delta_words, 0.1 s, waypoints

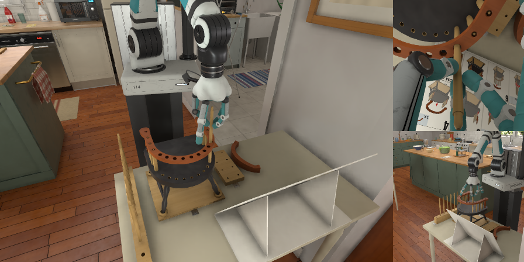R 45 350 543, 3 100 -1, 99 -3 -12, 9, tips 0 -13 145, 90 -29 145, 7 9 146, -8 10 146, -89 -29 145. Base. Camera 662, 0 58 82, 100 0 0

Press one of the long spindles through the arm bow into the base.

R right 0 tipnear 1 open 11t500495500i516495490m504505500r498504500l484494490 B500500500
